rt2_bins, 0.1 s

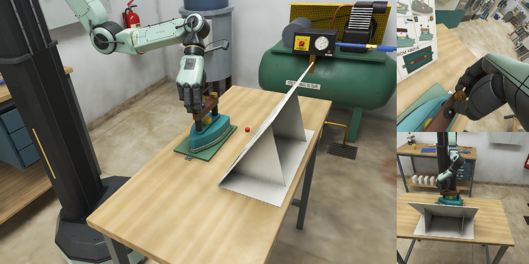R 605 -161 983, 1 0 -100, -10 -99 0, 17, tips 19 37 148, 31 73 150, 7 73 149, -13 52 68. Base. Camera 810 -1003 1433, -20 82 -54, 98 20 -7

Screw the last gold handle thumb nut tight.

0 128 128 128 127 127 148 214 128 128 128 128 128 128 128 128 128 128 128 128 128 128 128
